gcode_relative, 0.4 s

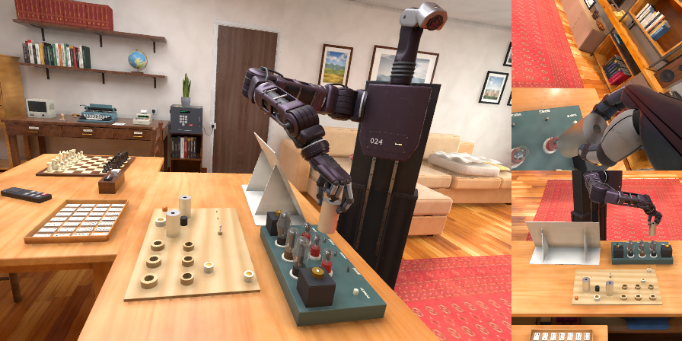R 467 -84 1021, 0 -1 -100, 16 99 -1, 32, tips 13 16 104, 20 61 106, 5 61 105, -8 35 47, -18 35 42. Base. Camera 1074 27 1259, -85 -44 -28, -48 88 8

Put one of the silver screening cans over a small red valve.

G91 G1 X0.8 Y9.8 Z-28.7 A0.1 B-0.3 C2.2 S17.3
